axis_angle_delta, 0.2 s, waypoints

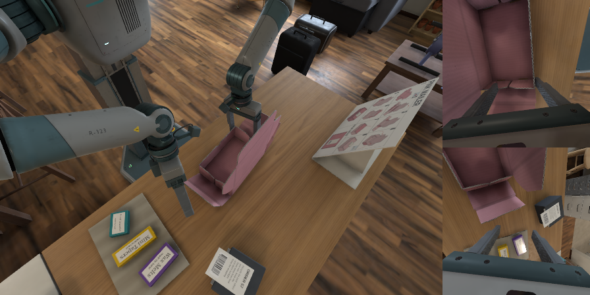R 597 -254 158, 37 -20 -91, 80 -42 42, 88. L 570 108 67, 18 1 -98, -98 -2 -18, 102. Base. Camera 785 -344 740, -31 43 -85, 79 61 2

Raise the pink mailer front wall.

right position: 0.2 -0.6 -0.4; rotation: 0.11 -0.18 0.98 1.6
left position: -0.2 0.1 -1.2; rotation: 0.00 0.98 -0.22 2.3; gripper: 10.0
base: 0.0 0.0 0.0
